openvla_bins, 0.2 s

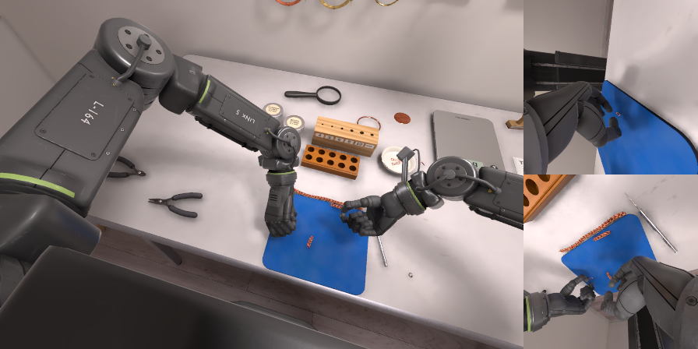R 160 81 527, -99 10 10, 14 67 73, 2, tips 14 29 90, 15 50 92, 6 37 62, -9 34 55, -19 34 49. L 64 124 594, 51 68 53, 54 -73 43, 4, tips 15 -27 91, 15 -51 92, 5 -37 63, -8 -34 56, -18 -33 50. Camera 1324, 0 -54 -84

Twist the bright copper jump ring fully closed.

128 128 128 128 128 128 7 128 128 128 128 128 128 128 128 128 128 128 128 128 128 128 127 129 131 128 128 128 10 128 128 128 128 128 128 128 128 128 128 128 128 128 128 128
